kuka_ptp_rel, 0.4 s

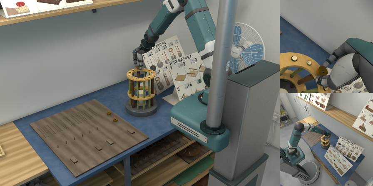R joints 8 29 108 6 0, 636 -66 1098, 0 0 -100, 99 -14 0, 12, tips 14 28 125, 15 67 126, 7 44 70. Torso joints 778. Base. Camera -541 906 1764, 67 -56 -48, -65 -76 -2

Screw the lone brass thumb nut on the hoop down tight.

GRIP(9.5)
SET_thumb({thumb_x -16.2, thumb_y 5.7, thumb_z 0.5})
SET_index({index_x 14.9, index_y -6.7, index_z 0.1})
